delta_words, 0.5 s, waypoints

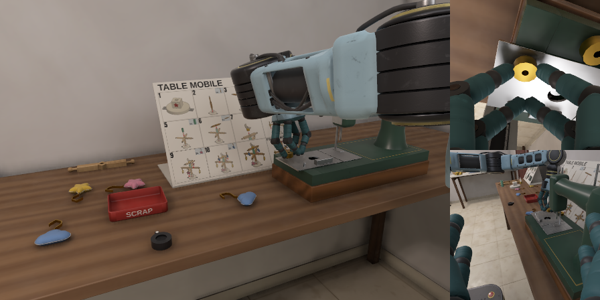R 631 105 782, -99 7 -14, -14 9 99, 112, tips 19 -66 131, 19 66 131, -19 66 131, -19 -66 131. L 174 274 806, 17 97 -20, 76 0 65, 18, tips 19 17 131, 19 -17 131, -19 -6 127, -19 6 127. Camera 370, -1 31 95, 100 2 0

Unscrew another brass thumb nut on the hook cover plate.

R right 0 tipaway 0 L left 5 up 5 near 3 cw 18 open 13t500507500i500494500m500486503r500513503
